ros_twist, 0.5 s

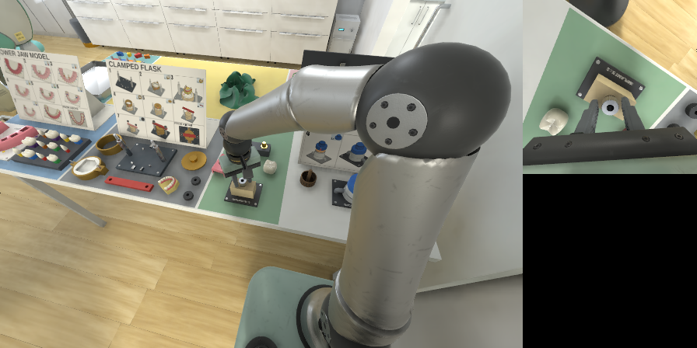R 352 309 76, 0 0 -100, -60 80 0, 36. Camera 5 166 605, 59 13 -80, 22 -98 0

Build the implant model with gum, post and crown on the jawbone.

twist: {linear: {x: 0.000, y: 0.001, z: 0.001}, angular: {x: 0.01, y: 0.00, z: 2.14}}
gripper: {position: 0.036}
